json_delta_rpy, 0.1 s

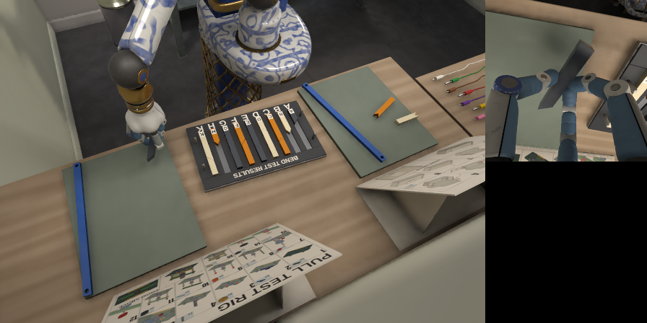R 337 -456 73, -1 -3 -100, 37 93 -3, 9, tips 0 -18 145, 6 8 141, -6 8 141. Base. Camera 839 -447 751, -44 23 -87, 43 90 3

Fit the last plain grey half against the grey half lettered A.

{"arm": {"position": {"x": 5.3, "y": 18.6, "z": 0.9}, "rotation": {"roll": -0.1, "pitch": 0.0, "yaw": -7.7}, "grip": 0.00}}
